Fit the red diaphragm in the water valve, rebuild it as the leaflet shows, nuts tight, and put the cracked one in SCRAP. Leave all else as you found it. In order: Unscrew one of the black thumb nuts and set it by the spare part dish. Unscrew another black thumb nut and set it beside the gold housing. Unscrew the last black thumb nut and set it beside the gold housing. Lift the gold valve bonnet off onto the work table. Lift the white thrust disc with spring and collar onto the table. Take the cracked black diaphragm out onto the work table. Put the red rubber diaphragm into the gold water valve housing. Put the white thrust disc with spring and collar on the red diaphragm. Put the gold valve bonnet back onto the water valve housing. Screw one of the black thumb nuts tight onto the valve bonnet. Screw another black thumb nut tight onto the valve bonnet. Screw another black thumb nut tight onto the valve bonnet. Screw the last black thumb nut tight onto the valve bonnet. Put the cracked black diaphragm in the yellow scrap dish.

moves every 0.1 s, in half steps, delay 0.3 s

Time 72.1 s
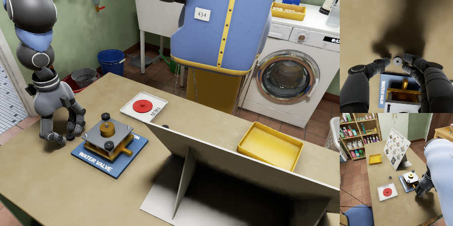C541 R426627372501600500546500589031t500473676i515526678m485526678e382509467

R518438505500594500500e506488501
R525450507503590500500e505492497
R533456509503586500500e515472497
R541468510500584500500e518466497
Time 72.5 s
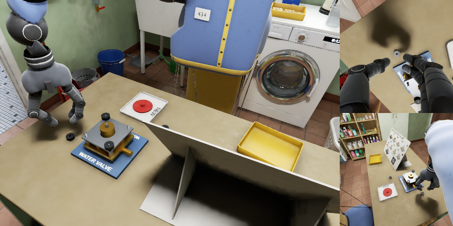C541 R427612372500600499592500540031t500473676i515526678m485526678e383504470

R550476511500580500500e511484492
R554482514500580500500e508498487
R556490517502578499500e516480488
R560494516502576499500e519474489
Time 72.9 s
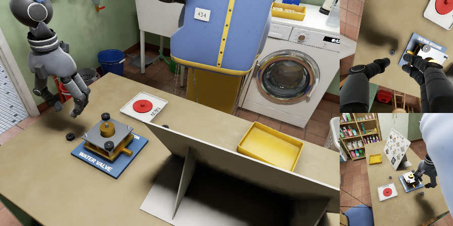C541 R433603374500600499597500476031t500473676i515526678m485526678e386498470

R563494517500576500500e512488486
R563496517500578500500e506506481
R552502515500566500500e507502483
R534514510500540500500e512490489
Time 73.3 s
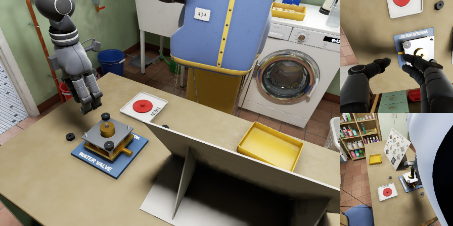C541 R445601377500600500567500426031t500473676i515526678m485526678e389493468

R516518506502518499500e509488496
R507510503500506497500e501496502
R503504500
hold
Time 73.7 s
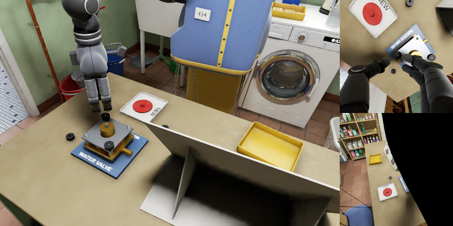C541 R455602380499600500527500404031t500473676i515526678m485526678e392491464

hold
hold
R503512500
R503530500
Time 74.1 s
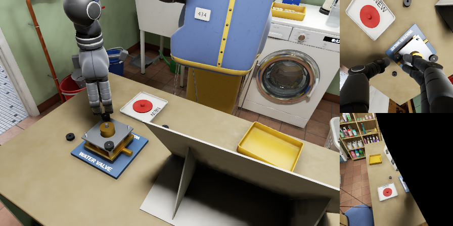C541 R456604380500600500524500403031t500473676i515526678m485526678e393490464

R502536499
R503530500
R503516500
hold
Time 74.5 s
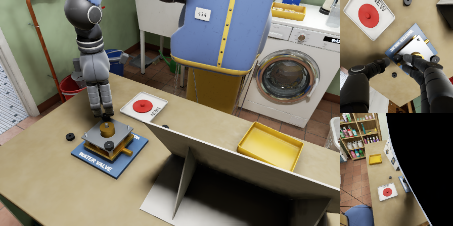C541 R456607379500600500525500403031t500473676i515526678m485526678e392493462

hold
R504496502
hold
R503498500t500507500i500491500m500492500
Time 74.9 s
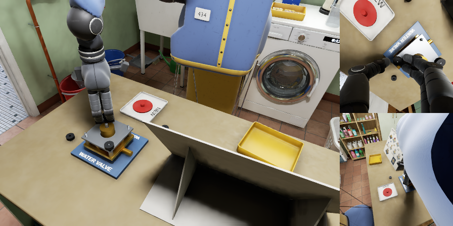C541 R456612379500600500525500403031t500473676i515526678m485526678e392495461

R503502500t500511500i500488500m500489500
Rt500511500i500489500m500489500
R503502500t500502499i500498499m500498499
Rt500503498i500497498m500497498
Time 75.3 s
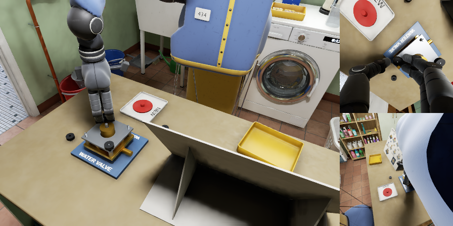C541 R456612379500600500525500403024t500476676i515522678m485523678e392495461

Rt500508496i500494497m500494497
R501500502500478500500t500510496i500493497m500493497e501496502
R501498502500440500500i500492498m500492498
R501498502498414501500i500492497e505490504
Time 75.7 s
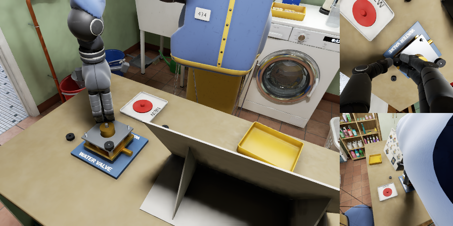C541 R456613379500600500525500403015t500481676i515518678m485519677e391496461

R501498502500406500500i500493498
R501500502500404500500m500494498e506490501
R500500500500404500500
R503500500500406500500e507488500
